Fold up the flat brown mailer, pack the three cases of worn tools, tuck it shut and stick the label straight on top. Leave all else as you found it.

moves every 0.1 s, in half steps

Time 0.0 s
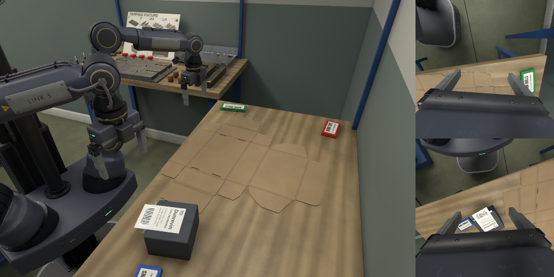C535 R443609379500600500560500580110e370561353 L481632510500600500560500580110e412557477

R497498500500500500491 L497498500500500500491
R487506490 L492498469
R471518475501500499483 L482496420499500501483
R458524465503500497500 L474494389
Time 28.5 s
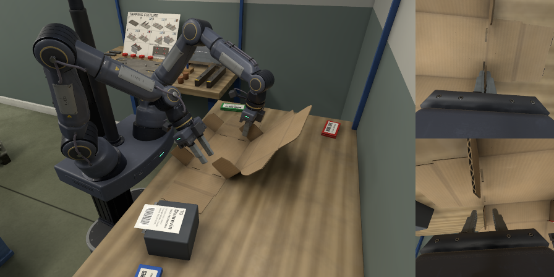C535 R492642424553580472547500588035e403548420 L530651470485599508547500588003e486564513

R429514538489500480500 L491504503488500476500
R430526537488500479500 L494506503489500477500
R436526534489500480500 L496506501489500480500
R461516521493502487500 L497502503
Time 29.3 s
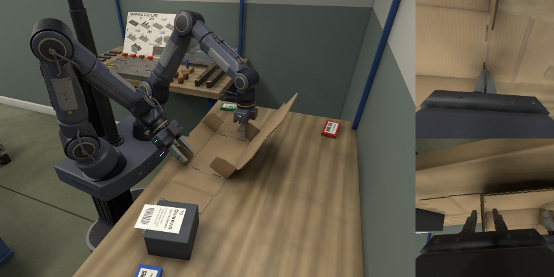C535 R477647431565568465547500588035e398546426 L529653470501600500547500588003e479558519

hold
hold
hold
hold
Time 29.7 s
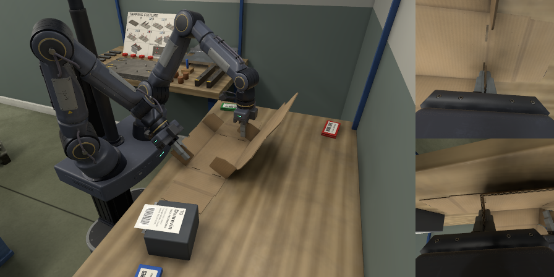C535 R477647431565568465547500588003e398546426 L529653470501600500547500588003e479558519

hold
hold
R504500499507500513500 L499500501497500497500
R509502495514500526500 L497502500496500493500
R511506492518500530500 L496502501495500489500
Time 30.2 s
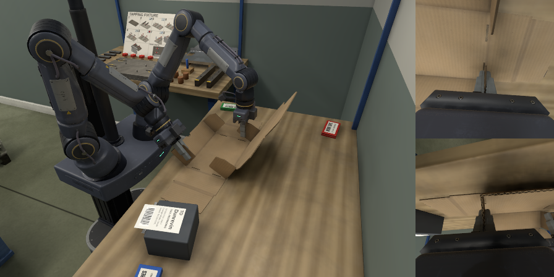C535 R478648431557576469547501588002e397546424 L529653470503600498547500589003e478557520

R513506493519500534500 L496502501493502487500
R514508492521502539500 L496502501493502487500
R514512492522502543500 L497502503493500487500
R513514493523500544500 L496502501495502489500
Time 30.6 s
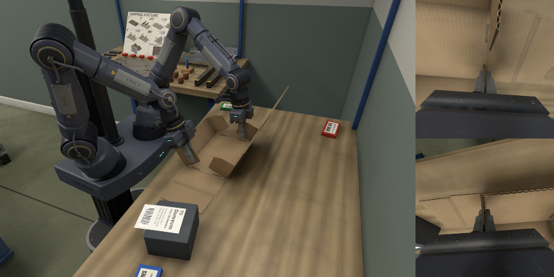C535 R482650429532593483547500588002e403549418 L529654471513599493546500589003e474555523

R511516495522500543500 L496502501495502489500
R509516497523500541500 L496502501493502487500
R506514497521502539500 L494502500493502487500
R504514499519502534500 L494504500493500487500
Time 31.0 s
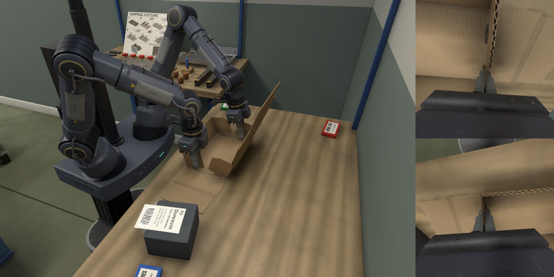C535 R484653428502600499547500589002e417554413 L528655471522597489547500589003e471553525

R503512500515500530500 L494504500492502483500
R500508500510500519500 L493506501489502480500
R499502501 L493506501488502479500
L494506500489502480500
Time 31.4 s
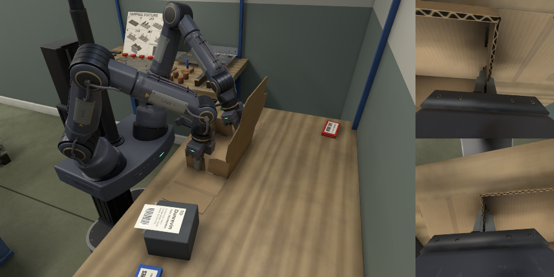C535 R485655427487599507546500589002e425559411 L528656471535592481547500589003e467551527

L496506499490500481500
L496506499493500487500
R497500500500502500523 L496506499497502494500
L496506499
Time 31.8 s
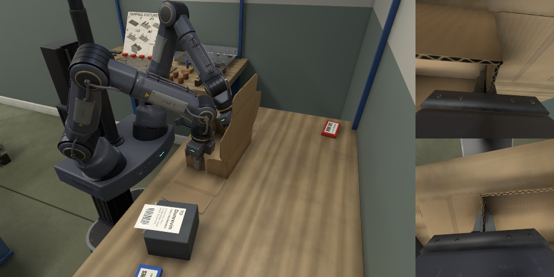C535 R485655427487599507546500589002e425559412 L528657471543587477546500589003e464550525

R499500501
hold
hold
hold
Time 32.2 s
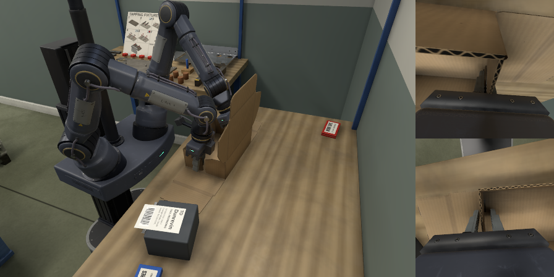C535 R485655428487599507547500588025e425559411 L527657471543587477547500588003e464550526

hold
hold
R497454500
R497410497500500500497
R492402483499500499500
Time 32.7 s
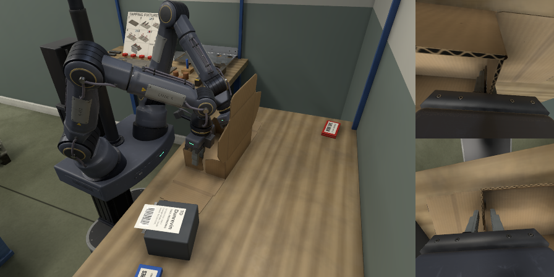C535 R484646427487599507547500588025e421556412 L527657471543587477547500588003e464550525

R485418462497498497500
R474462430497496494500
R466502405496496493487
R464530396495498491500
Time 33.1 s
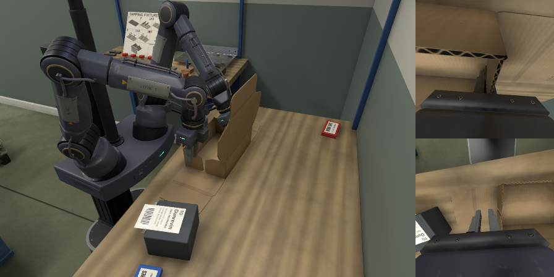C535 R480636413491600505545500589009e410553408 L527657471543587477547500588003e464550526

R465542403495498491500
R465548403495496491500
R468550406495496491492
R476550429496498493500
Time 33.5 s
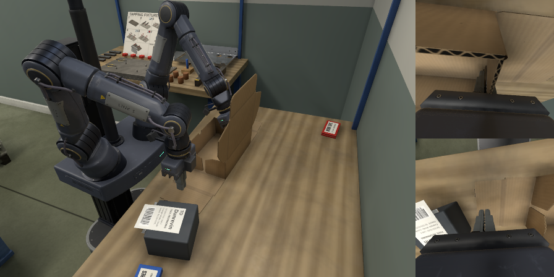C535 R473647392498600501543500590000e404554403 L527657471543587477547500588003e464550526

R481552449497498494500
R491550476
R496546493
R500526500
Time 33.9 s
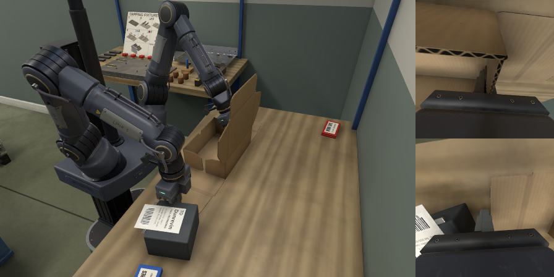C535 R471658384500600500542500591000e407556400 L527657471543587477547500588003e464550526

hold
R499500501
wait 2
R497500508500502500500
R495502515
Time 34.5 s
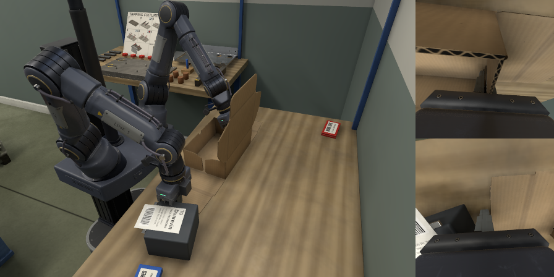C535 R470659385501600500543500590000e407556400 L527657471543587477547500588003e464550526

R498502518
R500502514
R503496511
R503488511501500499500
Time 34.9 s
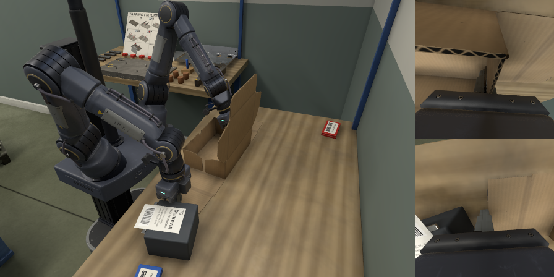C535 R470659386500600499543501590000e407556400 L527657471543588477547500588003e464550526

R503480511499500487500
R505474511500500475500
R508470514505502462500
R510470519512502455500
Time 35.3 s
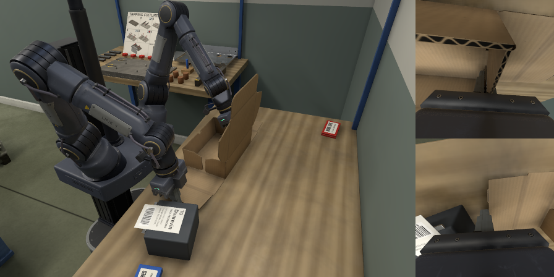C535 R470654387516599500544493590000e397553402 L527657471543587478546500589003e464550526

R511472523516504454500
R514474526519506454500
R516478531522508465500
R518482536524508476540
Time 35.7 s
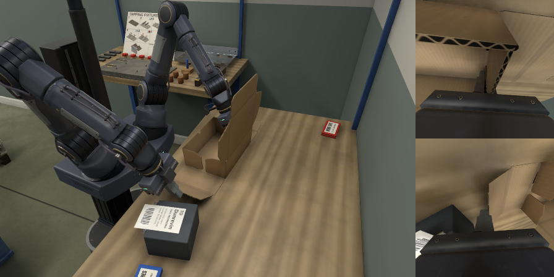C535 R472649390546588510543468585000e385552403 L527657471543587478546500589003e464550525

R520482541527506482540
R519480537527504485540
R516474531526502486540
R514470526521500488540
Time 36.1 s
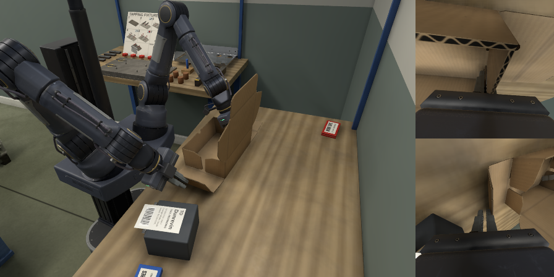C535 R476645398556579524541448575014e383552402 L527657471543587478546500589003e464550526

R515466530517498489540
R518466533513500493540
R521470539507500496527
R523476541
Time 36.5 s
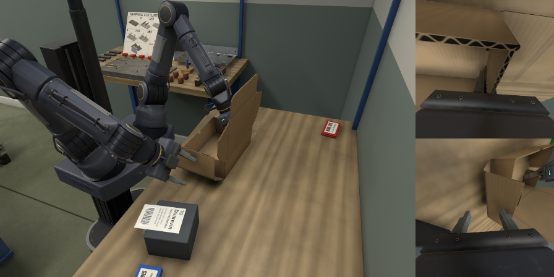C535 R480638405560573532538438569070e382552403 L527657471543587478546500589003e464550526

R526486547
R529494553
R536506560501500499500
R538516560504500499500
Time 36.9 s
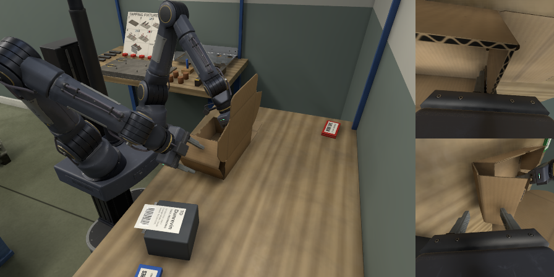C535 R487636416561572533537438569070e385552403 L527657471543587477547500588003e464550525

R534514550500500500500
R529508539490500504500
R525508534481500510500
R523510533474500514490
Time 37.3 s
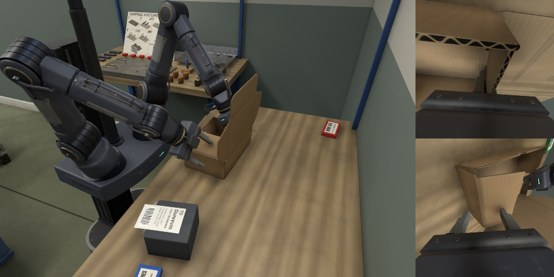C535 R493639425559576529539443572070e394552404 L527657471543587477547500589003e464550526

R515514519466500519500
R506518503460502519482
R503520494457502519500
R502522490457502519483
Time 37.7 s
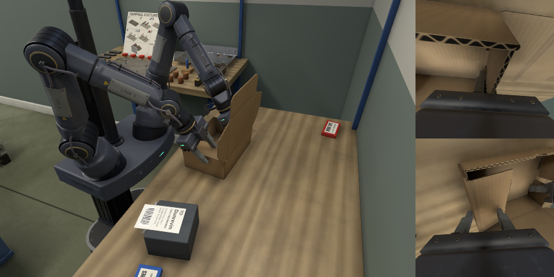C535 R496642427547588505546471584053e402549416 L527657471543587478546500589003e464550525

R502534493461502518500
R501548496469500519497e560508545
R495558491473500521500
R492552489478500518491
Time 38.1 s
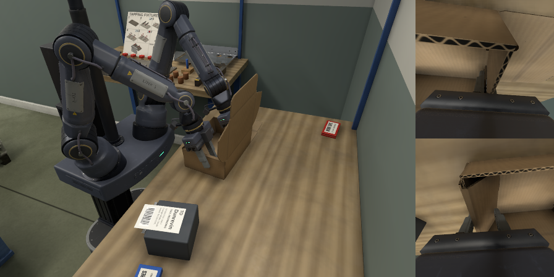C535 R496651426534592481548500588043e414550427 L527657471543587477547500588003e464550525

R488528484483500514500
R488510484489500508491
R489500486493500504500
R492498491499500501490
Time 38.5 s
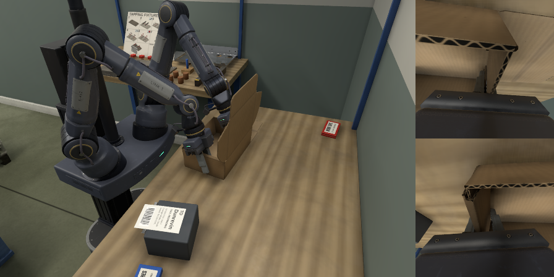C535 R494654423528592472547512587026e417551431 L527657471543587477547500588003e464550526

R493498493500500500474
hold
hold
hold
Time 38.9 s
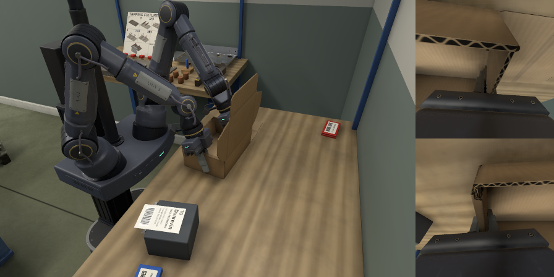C535 R493654422530592475547508588012e416550429 L527657471543587477547501588003e464550526

R497504497499502501500
R499506499503502500500
R499506499504500499500
R499504501504500499500
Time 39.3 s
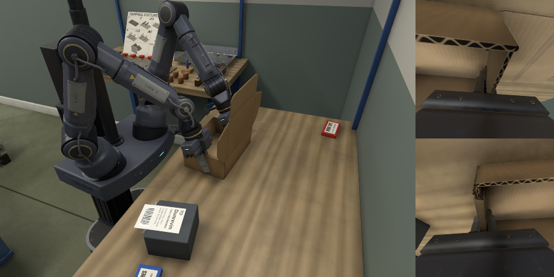C535 R494654422533593481548501588009e415550426 L527657471543587477547500588003e464550525

R499502501501500499500
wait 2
R497504500501500499507
R497508500
R497514500
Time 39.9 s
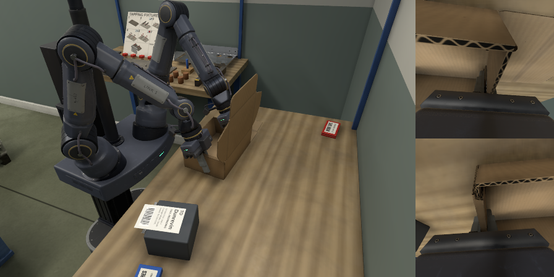C535 R494655422533593481549500587009e415550426 L527657471543587477547500588003e464550525

R497520500500498500500
R497524500501498501507
R497524500501498501500
R499526499
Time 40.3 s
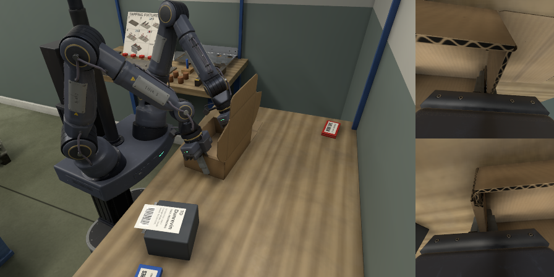C535 R494656422532593482549500587009e416551426 L527657471543587477547500588003e464550525

R499528499
R499530499
R500532497
hold
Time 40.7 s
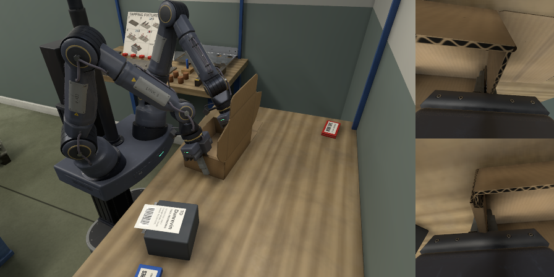C535 R493657423531593482549500587009e417551426 L527657471543587477547500588003e465550525

hold
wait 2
R500532497
R500536497
hold
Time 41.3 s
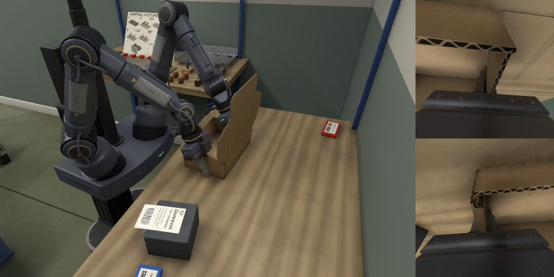C535 R493657423531594483549500587009e417551426 L527657471543587477547500588003e465550525

hold
hold
L501500499500500500500
hold
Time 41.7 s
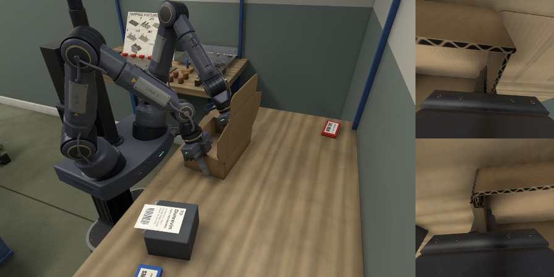C535 R493657423531594483549500587009e417551426 L527657471543587477547500588003e465550525

hold
hold
L500500500500500500500
hold
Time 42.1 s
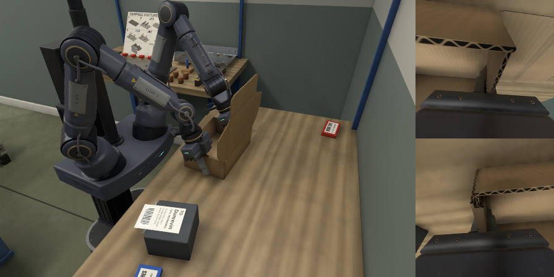C535 R493657423531594483549500587009e417551426 L527657471543587477547500588003e465550525

hold
hold
R500522497497498494490 L501500499500500500523
R500512497 L501492499
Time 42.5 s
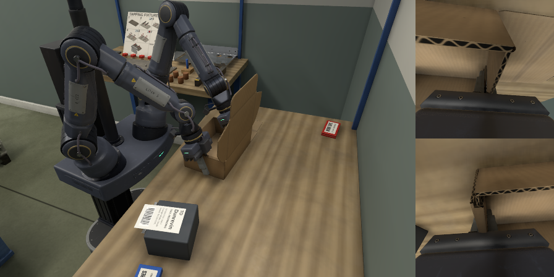C535 R493657423531594483549500587009e417551426 L527657471543587477547500588003e464550525

R500508497 L500456500499500499500
L500414503
L501398516501500501500
L506408533505502509503
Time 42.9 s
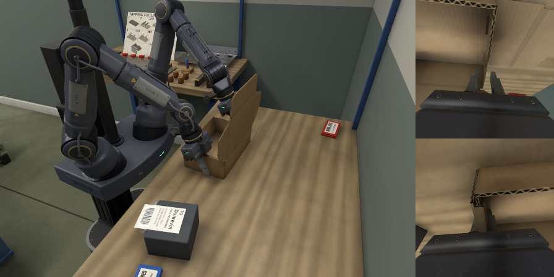C535 R493657423531594483548500588009e416551426 L528642473543587477547500588026e459549536

L519448565512504519500
L531496598516504529503
L538530611519504531500
L536544610518504530500
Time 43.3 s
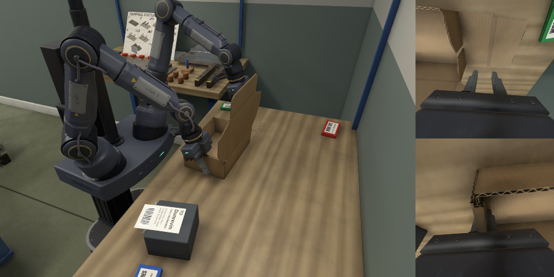C535 R493657423531594483548500588009e416551425 L534638491525596486549500587032e460550540

L535550608516504529500
L532550605518504527504
L527550585515504521500
L520552564511504517500
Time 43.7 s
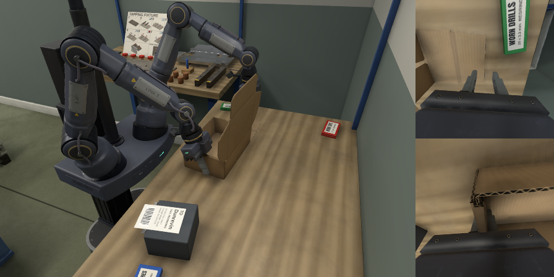C535 R493657423531594483548500588009e416551425 L541649513505600497552500585036e471554536

L509554536
L500548511
L499530501
L499508499
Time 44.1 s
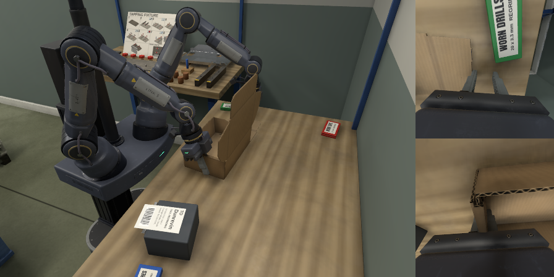C535 R493657423531594483548500588009e416551425 L542659518500600499553501585036e478558535

hold
hold
hold
L499498499501500501500
L497486503
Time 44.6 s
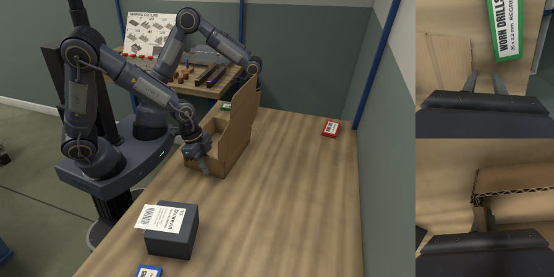C535 R493657423531594483548500588009e416551425 L542658518500600500553500585036e478558534

L496468510500498500500
L494476511
L496510504
L497530500
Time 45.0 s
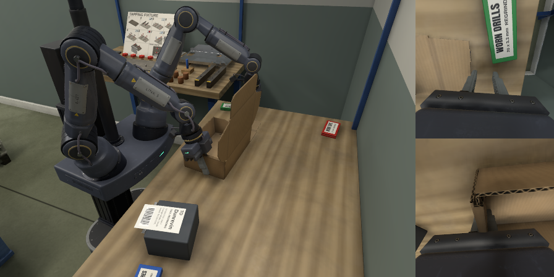C535 R493657423531594483548500588009e416551425 L542657520500600500552500585036e476557536

hold
L497502500
hold
hold
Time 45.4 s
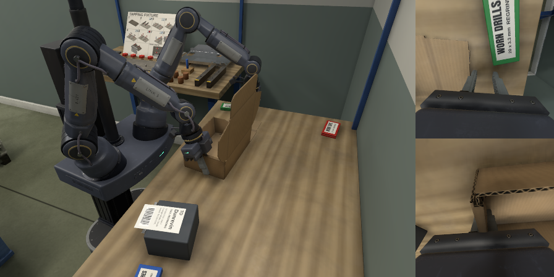C535 R493657423531594483548500588009e416551425 L542659520500600500552500585036e477557535

L496498493501498499500
L493500487
L493500487
L495498491
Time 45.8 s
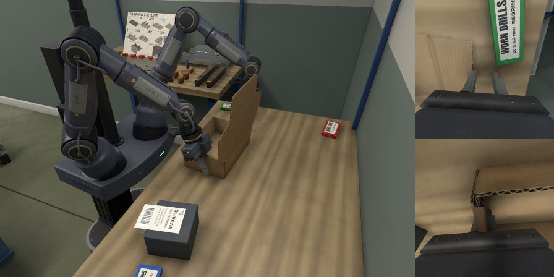C535 R493657423531594483548500588009e416551425 L541659518500600500551499586035e477557535

L495492491
L495486491499500499500
L495480491490500493500
L492478491479500487500
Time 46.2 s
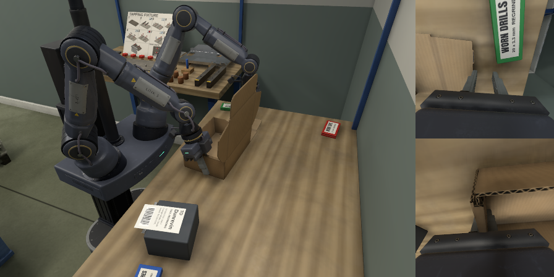C535 R493657423531594483548500588009e416551425 L541656518505600496551501586035e475556536

L490478487465500484500
L489478483455498485500
L486480477449496491500
L484482474445494498500
